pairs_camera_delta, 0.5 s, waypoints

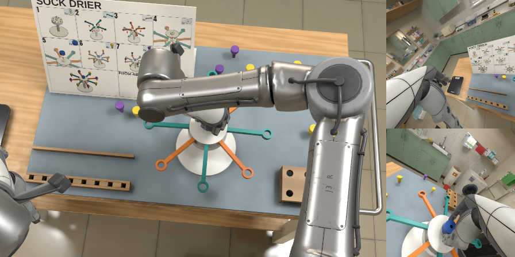R 39 -19 1028, 0 35 94, 94 32 -12, 19, tips 14 25 134, 17 74 135, 7 47 80, -11 44 71. L -285 91 693, -1 35 94, 64 72 -27, 104, tips 9 10 133, 25 -112 135, 6 -113 135, -11 -113 131. Base. Camera 1165, 1 -35 -94

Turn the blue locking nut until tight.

R: position x=+0 y=+0 z=+1 rotation rx=+0.3 ry=+5.3 rz=+14.2 grip=-17 thumb thumb_x=+1 thumb_y=+13 thumb_z=-2 index index_x=+1 index_y=-10 index_z=-2 middle middle_x=+0 middle_y=+0 middle_z=-6 ring ring_x=+0 ring_y=+0 ring_z=-5 | L: position x=+0 y=+0 z=+0 rotation rx=+0.1 ry=+0.0 rz=+0.0 | base forward=+0 left=+0 turn_left=+0.0
